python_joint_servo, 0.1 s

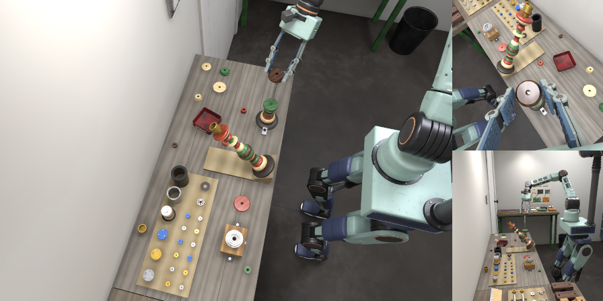R joints 97 50 78 103 -17 66 -84, 423 -196 303, 20 49 -85, 92 -39 0, 51. Torso joints 403. Base. Camera 443 466 1077, 9 -42 -91, -97 -23 1
arm.servo_j([1.691, 0.865, 1.358, 1.801, -0.305, 1.143, -1.471])
arm.gripper.move(0.051)
torso.move(0.403)
base.move(0.000, 0.000, 0.000)

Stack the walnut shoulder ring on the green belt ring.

arm.servo_j([1.691, 0.880, 1.337, 1.814, -0.322, 1.126, -1.483])
arm.gripper.move(0.040)
